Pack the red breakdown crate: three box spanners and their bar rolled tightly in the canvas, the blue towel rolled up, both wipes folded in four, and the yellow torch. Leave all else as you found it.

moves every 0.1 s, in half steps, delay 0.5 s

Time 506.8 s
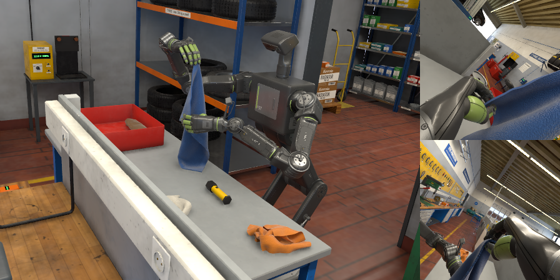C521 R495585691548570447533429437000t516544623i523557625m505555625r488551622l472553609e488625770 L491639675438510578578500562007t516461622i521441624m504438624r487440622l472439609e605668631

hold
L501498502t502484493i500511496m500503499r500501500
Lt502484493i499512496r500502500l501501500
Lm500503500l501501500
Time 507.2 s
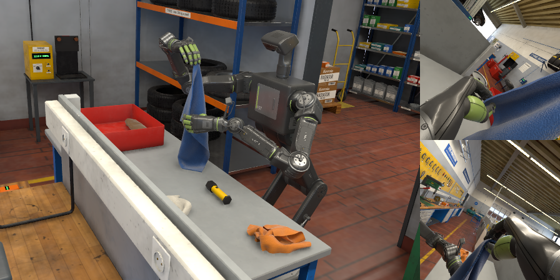C521 R495585691548570447533429437000t516544623i523557625m505555625r488551622l472553609e488625770 L491639675438510578578500562001t516457622i520442624m505442623r487443622l472441609e605668631

hold
Lt502483492i499513495l500502500
Lm500503499r500501500
hold
L503496500
R498494504 L509482485491502502500
R494492505 L515466467480504504500
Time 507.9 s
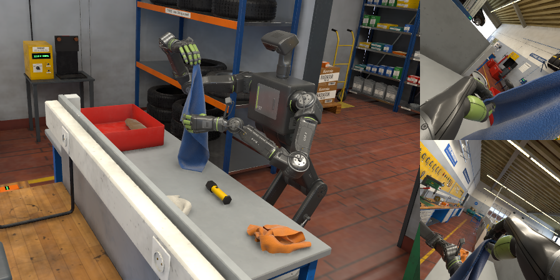C521 R495585691548570447533429437000t516544623i523557625m505555625r488551622l472553609e488625770 L491639676438510578578500562000t516456622i521442625m504444624r487445622l473443609e605668631

R492492506 L520456458474506506500
R491492508 L522454454471506506500i500514495
R491490508500502500500 L522454457471504506500
R489490509 L520450461471504506500
R488490510 L519450466471502506500m500503499r500501500
R488490510498502501500 L517446470472498507500t501482492
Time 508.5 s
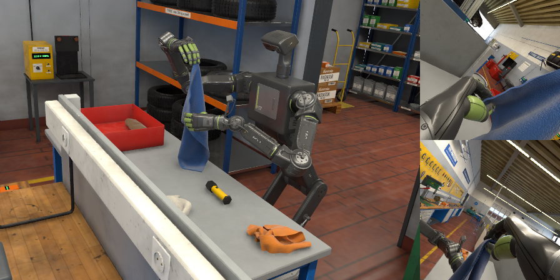C521 R494584692548570447533429437000t516544623i523557625m505555625r488551622l472553609e488625770 L492636672439515578579506561000t516456622i520442625m504444624r487446622l472444609e606662627

R488490510498504501500 L518444478472496507500
R485490510500506500500 L519440479469492507500l500501500
R483490511500506500500 L517438483469492507500
R484490513500506500500 L516438485471490508500
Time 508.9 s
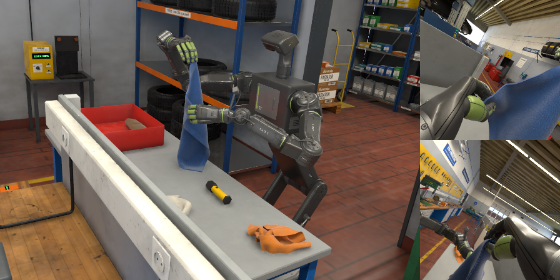C521 R491583693548570446532429437000t516544623i523557625m505555625r488551622l472553609e488623770 L496627662441529575581522555000t517456622i522442625m504445623r487446622l472444609e612647619

R484488513500506500500 L517438486471490508500
R483490511500506500500 L517440489471490508500
R485490510500508500500 L515440493474490509500
R486490509500510500500 L513440497474488509500
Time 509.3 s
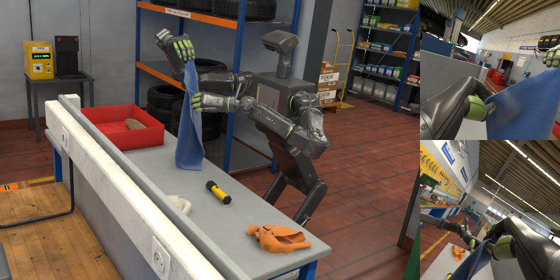C521 R488581694546569445531429437000t516544623i523557625m505555625r488551622l472553609e488621771 L500615656437542565577537551000t517456622i522441625m504445624r487447622l472444609e615638616

R486490509500510500500 L513440500475488507500e493468498
R485492507500512500500 L511440504476488509500e492466499
R485492507500512500500 L511442507479488509500i498515495
R488492507500512500500 L509442508479488509500
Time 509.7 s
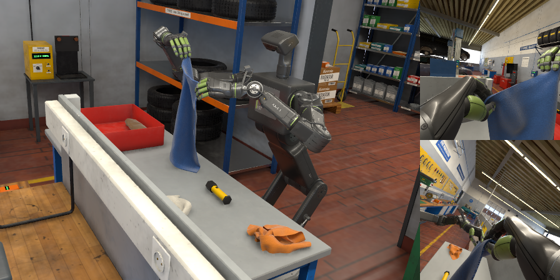C521 R483579697544569443528429435000t516544623i523557625m505555625r488551622l472553609e487619772 L503603652430551550571553547000t517456622i522441625m504445624r487447622l472445609e615631615

R488492507500512500500e498494517 L511442507478488508500t501482492
R487492506498512501500 L511444507478488508500m501503499r500501500
R492492506498508501500 L508462506487492506500l500501500
R498496504500504500500 L503484503495496504500t502481491i500516494
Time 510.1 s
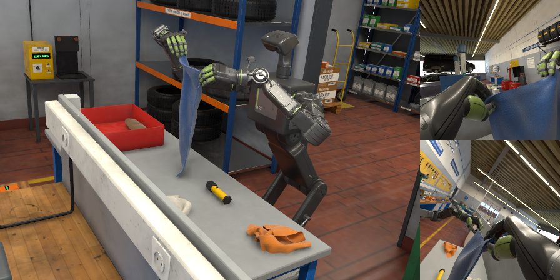C521 R480577698540569440523429433000t516544623i523557625m505555625r488551622l472553609e487618775 L505592650423554535564564542000t517456622i522441625m504445624r487447622l472445609e614624614

L503496500m500504498
Li499516494
hold
Lr500501500
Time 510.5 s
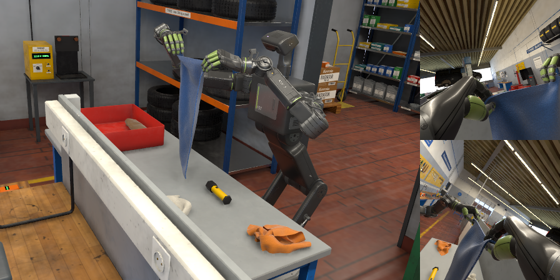C521 R476576699533569436516429431000t516544623i523557625m505555625r488551622l472553609e487617778 L507578651417553517556575535000t516456622i520441626m504445624r487447622l472445609e610617615

R504498502
R506498501
L501498502
hold
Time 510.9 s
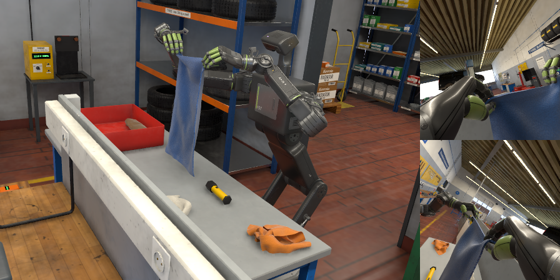C521 R475576699532569436515429431000t516544623i523557625m505555625r488551622l472553609e487617779 L507576651416552514554577535000t517456622i522442626m504446624r487448622l472446609e610616615

hold
hold
hold
hold
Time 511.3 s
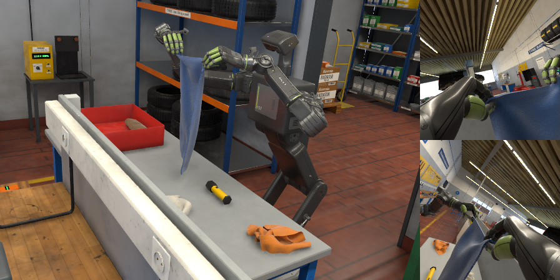C521 R476576699532569436515429431000t516544623i523557625m505555625r488551622l472553609e487617779 L507576651416552514554577535000t516455622i521441626m504446624r487449622l472446609e610616615

hold
hold
hold
hold
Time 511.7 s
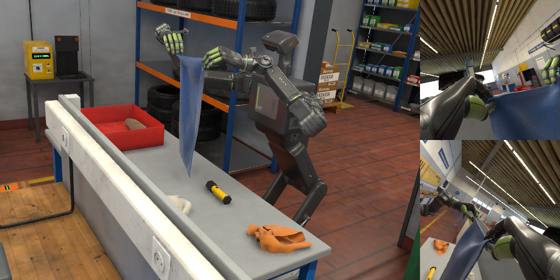C521 R476576699532569436515429431000t516544623i523557625m505555625r488551622l472553609e487617779 L507576651416552514554577535000t516455622i521441626m504446624r487449622l472446609e610616615

hold
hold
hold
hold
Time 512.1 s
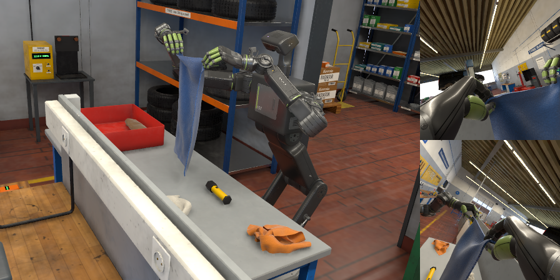C521 R476576699532569436515429431000t516544623i523557625m505555625r488551622l472553609e487617779 L507576651416552514554577535000t516455622i521441626m504446624r487449622l472446609e610616615

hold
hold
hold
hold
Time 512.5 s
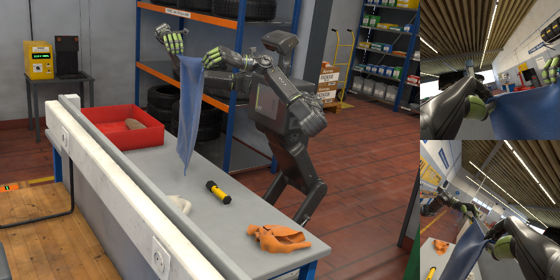C521 R476576699532569436515429431000t516544623i523557625m505555625r488551622l472553609e487617779 L507576651416552514554577535000t516455622i521441626m504446624r487449622l472446609e610616615

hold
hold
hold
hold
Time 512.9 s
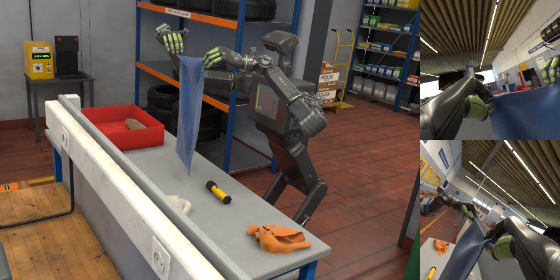C521 R476576699532569436515429431000t516544623i523557625m505555625r488551622l472553609e487617779 L507576651416552514554577535000t516455622i521441626m504446624r487449622l472446609e610616615

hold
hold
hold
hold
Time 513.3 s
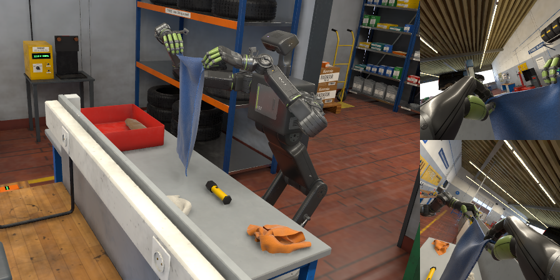C521 R476576699532569436515429431000t516544623i523557625m505555625r488551622l472553609e487617779 L507576651416552514554577535000t516455622i521441626m504446624r487449622l472446609e610616615

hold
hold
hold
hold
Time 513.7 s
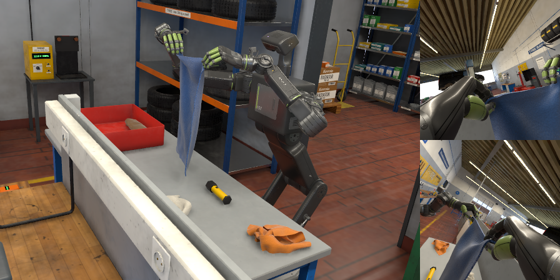C521 R476576699532569436515429431000t516544623i523557625m505555625r488551622l472553609e487617779 L507576651416552514554577535000t516455622i521441626m504446624r487449622l472446609e610616615

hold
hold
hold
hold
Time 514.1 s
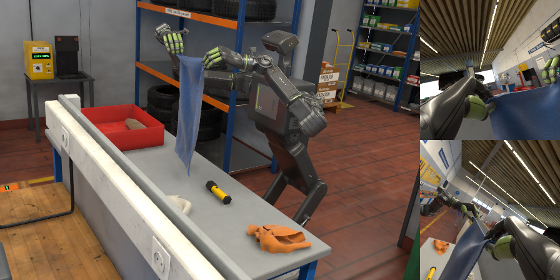C521 R476576699532569436515429431000t516544623i523557625m505555625r488551622l472553609e487617779 L507576651416552514554577535000t516455622i521441626m504446624r487449622l472446609e610616615

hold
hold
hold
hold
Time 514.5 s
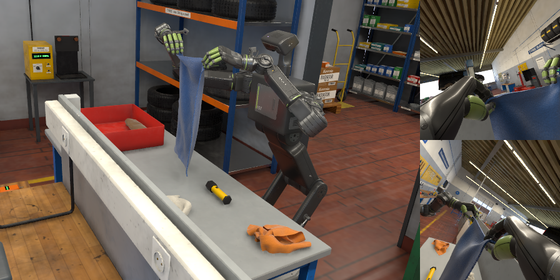C521 R476576699532569436515429431000t516544623i523557625m505555625r488551622l472553609e487617779 L507576651416552514554577535000t516455622i521441626m504446624r487449622l472446609e610616615

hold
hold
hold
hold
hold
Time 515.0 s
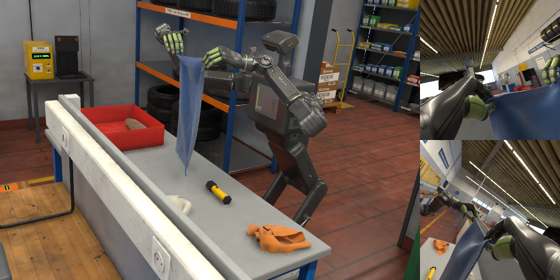C521 R476576699532569436515429431000t516544623i523557625m505555625r488551622l472553609e487617779 L507576651416552514554577535000t516455622i521441626m504446624r487449622l472446609e610616615

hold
R481500490494510499500 L480500488496498501500
R460502476490518500500 L457500476493494503500
R449506469487522500500 L445502470491492505500
